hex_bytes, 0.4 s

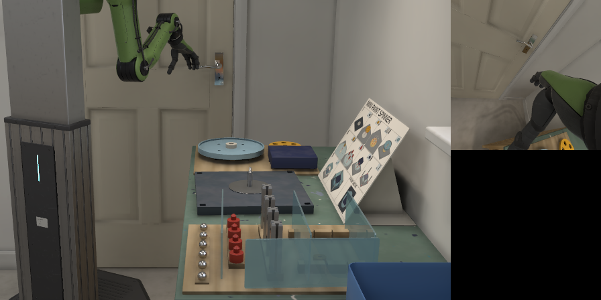R -169 353 2418, 0 100 0, 50 0 87, 96, tips 15 -30 112, 21 124 112, 4 124 114, -13 125 110. Base. Camera 627, 0 27 96, 100 -1 0

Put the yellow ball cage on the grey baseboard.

7FB7FD80280080080000080080080080080080080080080080080080080080057B
